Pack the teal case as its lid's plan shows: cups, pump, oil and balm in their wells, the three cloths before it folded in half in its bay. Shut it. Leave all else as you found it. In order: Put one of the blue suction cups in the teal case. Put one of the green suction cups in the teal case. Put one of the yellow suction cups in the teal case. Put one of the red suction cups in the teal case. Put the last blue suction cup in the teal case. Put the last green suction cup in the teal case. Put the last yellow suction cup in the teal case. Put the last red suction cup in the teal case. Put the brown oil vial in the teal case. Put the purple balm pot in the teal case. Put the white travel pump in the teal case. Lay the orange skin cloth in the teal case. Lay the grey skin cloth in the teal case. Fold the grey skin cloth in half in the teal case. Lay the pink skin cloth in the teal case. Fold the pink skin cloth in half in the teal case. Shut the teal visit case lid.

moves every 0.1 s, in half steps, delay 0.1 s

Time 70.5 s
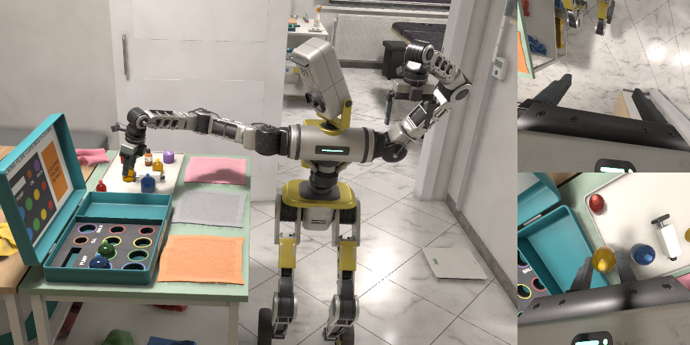C526 R391710666476597503514500599040e452676714 L617632616500600500600500499110e665612659

R505502401499468502500e472496449
R505500401499468502500e474498446
R505500401500466500500e473496439
R503500400500466500500e475496435
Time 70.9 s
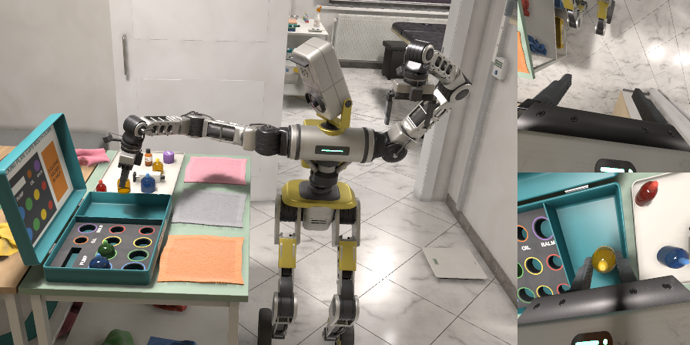C526 R392710644476597497488500599040e446675702 L617632616500600500600500499110e665612659

R503500400500468500500e480498431
R505500401500468500500
R505500401499468502500
R505500401497468501500
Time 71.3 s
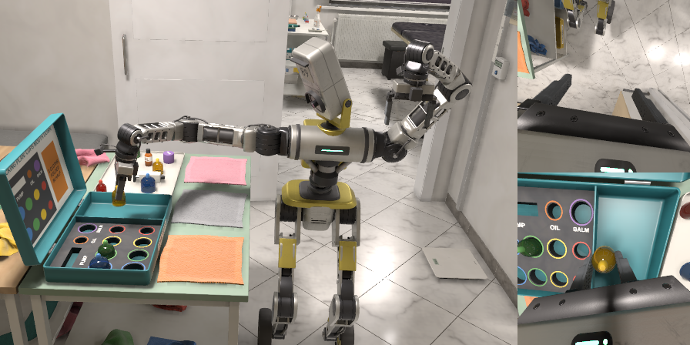C526 R393710625478597492467500594040e443674690 L617633616500600500600500499110e665612659

R505500401498468499500
R505500399500466500500
R505504403499468502500
R504520423499474502500
